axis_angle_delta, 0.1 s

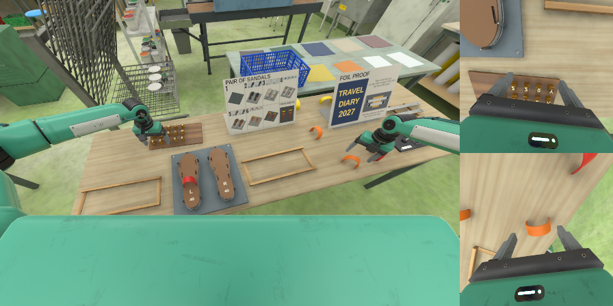R 521 -621 887, 1 0 -100, -62 -79 -1, 87. L 584 359 901, 0 0 -100, -9 100 0, 98. Base. Head 0 57. Camera 125 -1 1508, 55 0 -84, 0 -100 0

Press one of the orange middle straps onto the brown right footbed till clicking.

right position: -0.5 -0.1 -2.3; rotation: 0.04 0.26 -0.96 0.4
base: 0.0 0.0 0.0
